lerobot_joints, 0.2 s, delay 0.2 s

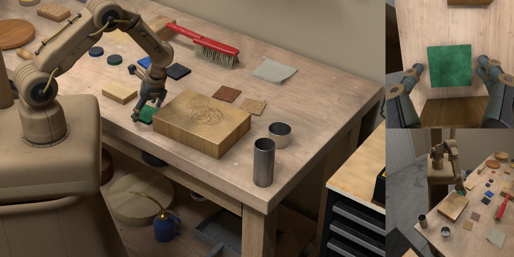R joints -24 48 98 15 51 -60, 311 193 904, -23 26 -94, 68 74 3, 76, tips 0 -45 123, 10 45 124, -10 45 124. Torso joints 507. Camera 320 -1280 1986, 6 78 -62, 99 -10 -3
{"j1.pos": -23.6, "j2.pos": 48.4, "j3.pos": 98.4, "j4.pos": 15.1, "j5.pos": 50.8, "j6.pos": -60.1, "grip.pos": 72, "thumb_x.pos": 0.0, "thumb_y.pos": -45.5, "thumb_z.pos": 123.1, "index_x.pos": 9.7, "index_y.pos": 45.3, "index_z.pos": 124.0, "middle_x.pos": -9.7, "middle_y.pos": 45.3, "middle_z.pos": 124.0, "t1.pos": 507.5}

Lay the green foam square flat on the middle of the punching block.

{"j1.pos": -23.7, "j2.pos": 50.4, "j3.pos": 97.9, "j4.pos": 16.4, "j5.pos": 49.0, "j6.pos": -60.6, "grip.pos": 78, "thumb_x.pos": 0.0, "thumb_y.pos": -49.9, "thumb_z.pos": 121.9, "index_x.pos": 9.7, "index_y.pos": 47.3, "index_z.pos": 123.0, "middle_x.pos": -9.7, "middle_y.pos": 48.4, "middle_z.pos": 123.1, "t1.pos": 507.5}
